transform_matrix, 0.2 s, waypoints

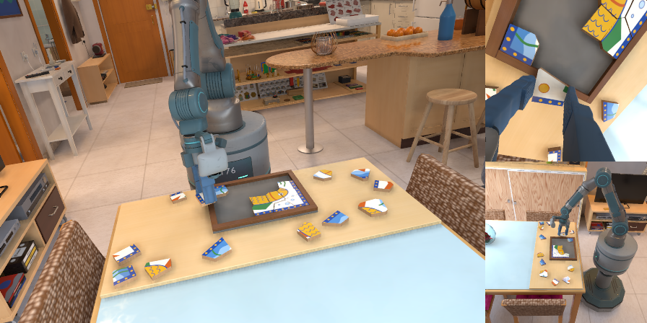R 501 -106 815, 17 4 -98, 95 25 18, 52. Base. Camera 1309 -118 1295, -89 12 -43, 19 98 -11
matrix: -0.255 0.951 0.173 0.501 0.967 0.253 0.036 -0.106 -0.009 0.176 -0.984 0.815; gripper: 0.052
base: 0.000 0.000 0.000

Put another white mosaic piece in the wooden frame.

matrix: -0.613 0.778 0.136 0.512 0.790 0.602 0.117 -0.076 0.009 0.179 -0.984 0.815; gripper: 0.047
